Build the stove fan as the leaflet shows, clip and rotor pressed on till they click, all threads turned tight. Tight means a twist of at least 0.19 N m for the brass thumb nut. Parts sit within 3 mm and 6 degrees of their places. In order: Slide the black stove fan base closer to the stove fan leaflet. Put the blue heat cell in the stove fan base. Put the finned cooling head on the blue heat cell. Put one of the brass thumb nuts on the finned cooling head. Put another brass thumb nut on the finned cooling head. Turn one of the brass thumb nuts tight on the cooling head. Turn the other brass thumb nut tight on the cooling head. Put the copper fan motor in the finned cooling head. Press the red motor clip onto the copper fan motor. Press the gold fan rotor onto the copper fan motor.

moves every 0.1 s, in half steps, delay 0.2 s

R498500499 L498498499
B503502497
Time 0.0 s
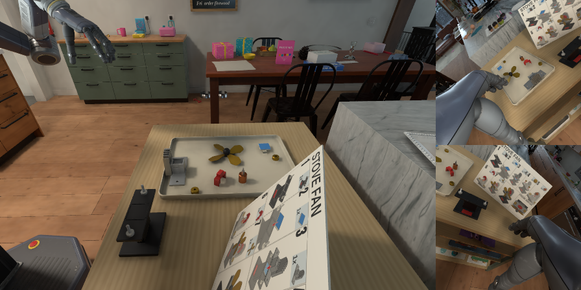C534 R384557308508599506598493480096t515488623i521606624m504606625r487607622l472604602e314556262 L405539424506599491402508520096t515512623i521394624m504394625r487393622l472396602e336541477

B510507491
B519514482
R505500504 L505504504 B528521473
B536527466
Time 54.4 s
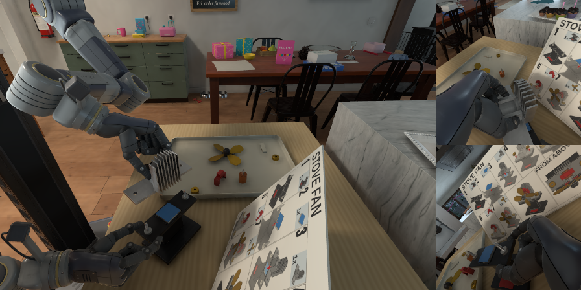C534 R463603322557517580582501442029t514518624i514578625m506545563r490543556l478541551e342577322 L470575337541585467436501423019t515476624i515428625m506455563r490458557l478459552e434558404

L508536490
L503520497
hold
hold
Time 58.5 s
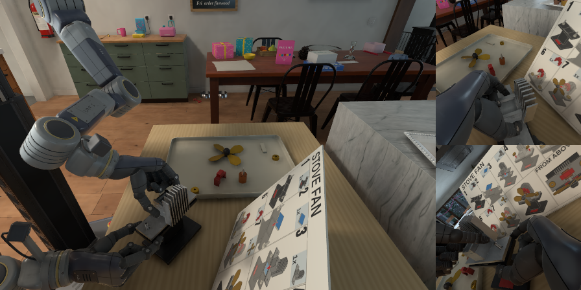C534 R463603322557517580581501442029t514518624i514578625m506545563r490543556l478541551e342577322 L472593333543585470442500418032t515486624i515421625m506456574r490459565l478461559e430560403

L484460513501504503500
L480458511504514506500
L481464505507522509500t500496500i500504500
L487480501510526513500t500495500i500505500
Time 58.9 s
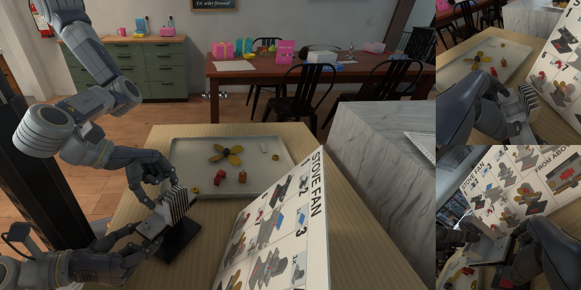C534 R463603322557517580581501442029t514518624i514578625m506545563r490543556l478541551e342577322 L470587335541586469440500420032t515486624i515421625m506456574r490459566l479461560e430560404

L491494496511530515500i500505500
L494498493509532515500t500496500i500504500
L494498493510532513500t500496500i500504500
L494496498510532513500t501484497i502517497m500500498r500500498l500500498
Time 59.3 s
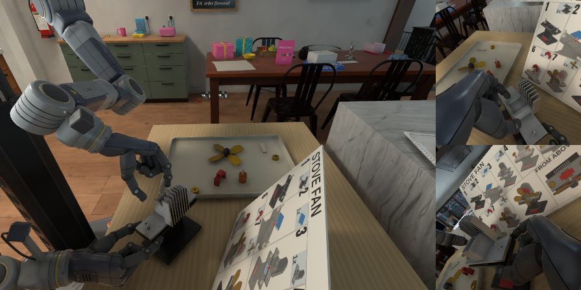C534 R463603322557517580581501442029t514518624i514578625m506545563r490543556l478541551e342577322 L467583334523592468422498437024t515481624i515426625m506456574r490459566l479461560e433560407

L493494497508532512500t500496499i501505499m499500500r499500500l500501500
L494494498509532510500t500502500i500497500m500500501e517492511
L493492495509534510500m500500501r500500501l500500501
L494490498507534509500
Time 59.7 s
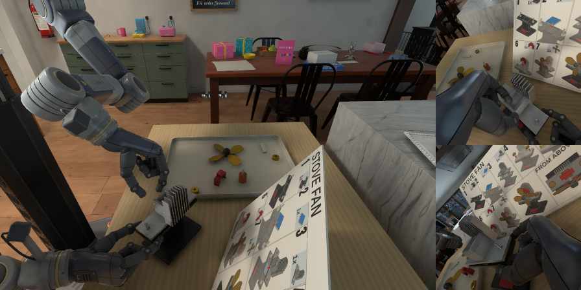C534 R463603322557517580581501442029t514518624i514578625m506545563r490543556l478541551e342577322 L465583333507596472409494458014t515474623i516434624m506456574r490460566l479461559e435559410

L493488501507534509500
L492486503508534507500
L495486502506534507500
L497486503505534504500
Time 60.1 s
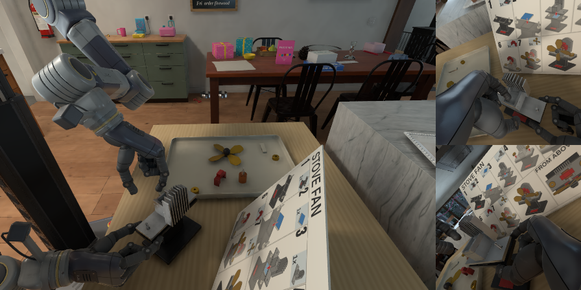C534 R463603322557517580581501442029t514518624i514578625m506545563r490543556l478541551e342577322 L463581333494597477403490480020t515478624i516429625m506456574r490459566l479461560e437558412

L498484506506534502500
L498484506506536502500e519490516
L498486506506536502500
L499488508504534502500
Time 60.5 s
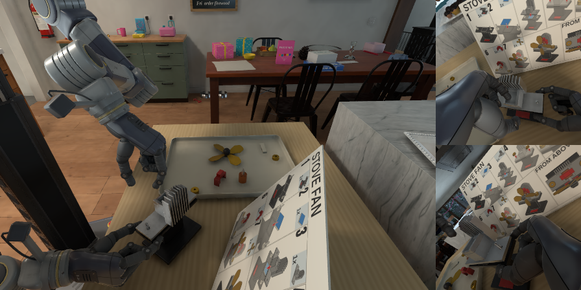C534 R463603322557517580581501442029t514518624i514578625m506545563r490543556l478541551e342577322 L463578334485598485401487509020t515478624i516429625m506456574r490459566l479461560e441557416

L501486509504534500500
L502486512505536498500
L504488512503536497500
L504490512503534497500
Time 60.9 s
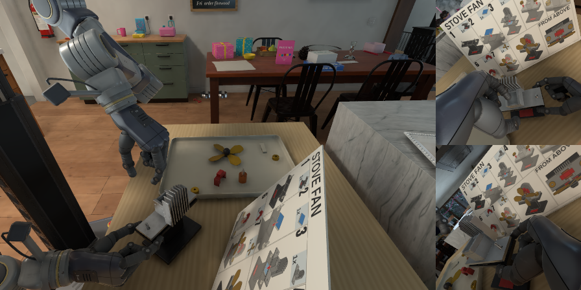C534 R463603322557517580581501442029t514518624i514578625m506545563r490543556l478541551e342577322 L463575336483598493406486532020t515478624i516429625m506456574r490459566l479461560e443556419

L505490515504534495500
L507492516504536495500e514490523
L508494518504536495500
L508496518504534495500
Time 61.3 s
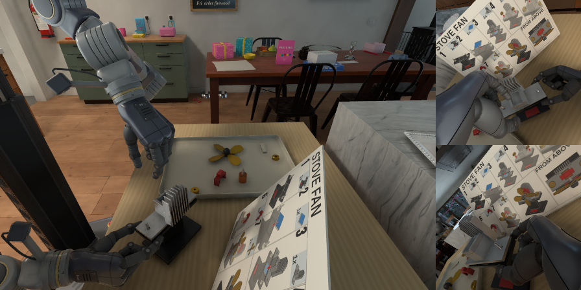C534 R463603322557517580581501442029t514518624i514578625m506545563r490543556l478541551e342577322 L464573340485599501420487559020t515478624i516429625m506456574r490459566l479461560e446554425

L507498520507534494500
L509498521505534493500
L509500521505532493500
L503500514503520497500
